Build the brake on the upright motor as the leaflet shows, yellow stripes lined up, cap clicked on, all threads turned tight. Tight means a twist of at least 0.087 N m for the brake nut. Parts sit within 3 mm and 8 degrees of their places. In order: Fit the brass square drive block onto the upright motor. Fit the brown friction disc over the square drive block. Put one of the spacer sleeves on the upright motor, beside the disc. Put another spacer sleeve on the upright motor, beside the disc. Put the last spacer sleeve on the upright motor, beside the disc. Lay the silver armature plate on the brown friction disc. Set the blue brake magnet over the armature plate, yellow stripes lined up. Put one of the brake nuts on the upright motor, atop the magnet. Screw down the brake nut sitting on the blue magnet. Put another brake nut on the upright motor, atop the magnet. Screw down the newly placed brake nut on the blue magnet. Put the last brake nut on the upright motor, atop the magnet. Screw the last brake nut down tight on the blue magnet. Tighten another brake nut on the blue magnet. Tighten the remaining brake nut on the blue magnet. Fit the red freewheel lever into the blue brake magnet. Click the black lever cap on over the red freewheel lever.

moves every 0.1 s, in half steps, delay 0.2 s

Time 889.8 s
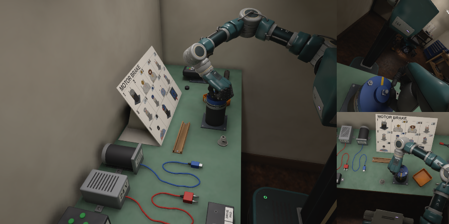C536 R547635451506600496585493447001t516535606i520556608m507545562r490543556l478542551e584576511

hold
Ri500501500
R502498498500480500500i500502500m500499502r500499501l500499501e489498483
R502498498500446500500t501501500m500499504r500499502
R501498496500422500500m500499507r500497503l501497503e465500443
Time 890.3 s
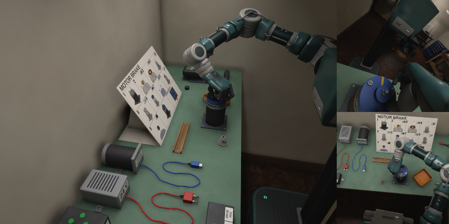C536 R547635451506600496585493447007t516531606i518560608m507545562r490543556l478542551e584576511

R501500496500412500500m500499507r500498505l500499504
R504498499502410500500t501501500m500500506r500499504l501499503e475494447
R504500499502410500500m500500505r500500503l500500502
R504498499502412500500r500500502l500500502e487484459
R504500499500412500500r500500502l500500502e494472464
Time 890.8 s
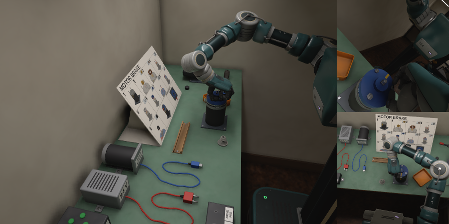C536 R548635451507600500599493509006t517532606i518562608m507543571r490540561l478540555e577575499

R502498500500430500500t500505500i500495500r500500504l501499504
R502500498500464500500e500486486
Ri500495500
Rt500498500i501495500
Ri501495500
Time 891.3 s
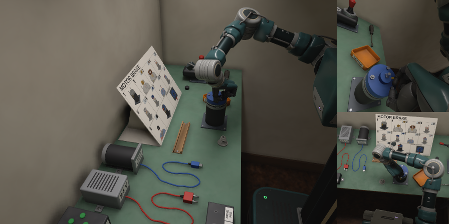C536 R548635452505600504574493567001t517535606i518559608m507544574r490540565l479539559e575570492

Rt501501499i501497498
Rt500503498i500497497m500500499r500500498l500501499
Rt500505498i500496497m500500498l500501498
Rm500500497r500500497
Ri501494497l500500498
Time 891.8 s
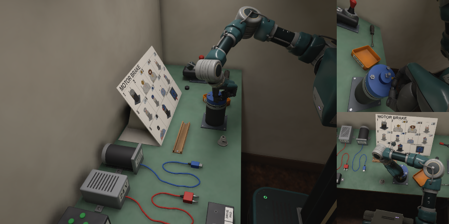C536 R548635452505600504574493567000t517534606i519555608m507544574r490540566l479539559e575570492

R502500498t501505498m500500498r500501498
Rt501506498i501493497m500500498l500500498
Rt501507497i501493496r500501498
hold
Rt501508496i502492495m500500499
hold
Rt501509495i502490494m500500498r500500499l501501499
Rt501510495
hold
Rt502512494i503488493m500500499r499500499l500500499
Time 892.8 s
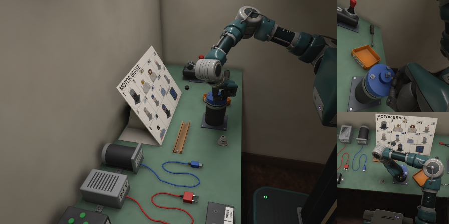C536 R548635452505600504574493567000t517535606i519556608m507544568r490541560l479540555e575570492

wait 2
R501502496502512500500t502513493i503487492m500501499r500501498l500501499
R501504496502524500500
R501504496500530500500t502515492i503486491m500500498
R503504495500530500500
R503504495500530500500t503516491i503485490m500500499r500500499l500500499
